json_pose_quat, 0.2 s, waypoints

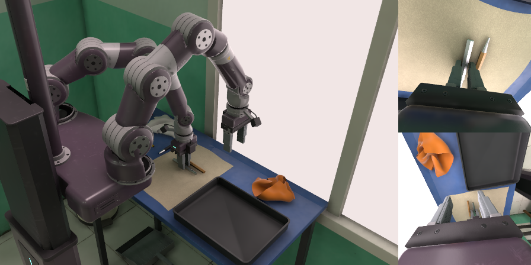R 450 -238 216, -1 0 -100, -100 -1 1, 60. L 425 -24 19, 0 0 -100, 100 2 0, 19. Base. Camera -444 -913 1041, 60 56 -58, 69 -72 1
{"right": {"position": [0.450, -0.238, 0.216], "rotation": [0.002, 0.710, -0.704, -0.003], "gripper": 0.060}, "left": {"position": [0.425, -0.024, 0.019], "rotation": [0.001, 0.701, 0.713, 0.002], "gripper": 0.019}, "base": [0.000, 0.000, 0.000]}

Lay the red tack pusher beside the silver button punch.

{"right": {"rotation": [0.002, 0.709, -0.705, -0.003]}, "left": {"position": [0.425, -0.023, 0.041], "rotation": [0.003, 0.701, 0.713, 0.001]}}
